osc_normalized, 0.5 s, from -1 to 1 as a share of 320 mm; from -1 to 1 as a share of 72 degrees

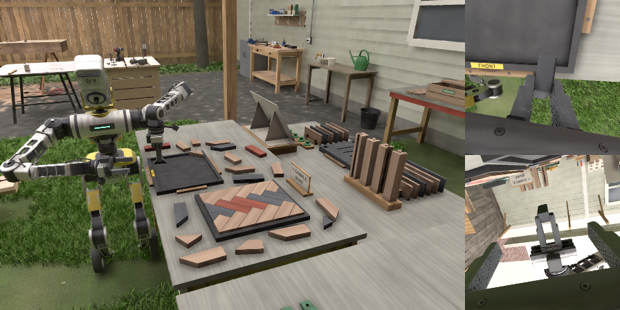R 426 95 130, 17 98 0, -98 17 0, 110. L 449 230 152, 0 0 -100, 98 -18 0, 21. Base. Camera 1791 87 749, -86 32 -41, 35 94 -1

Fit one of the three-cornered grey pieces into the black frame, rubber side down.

[0.044, 0.258, 0.001, 0.001, 0.002, -0.001, -0.09, 0.000, 0.000, 0.000, 0.000, 0.000, 0.000, 0.99, 0.000, 0.000, 0.000]
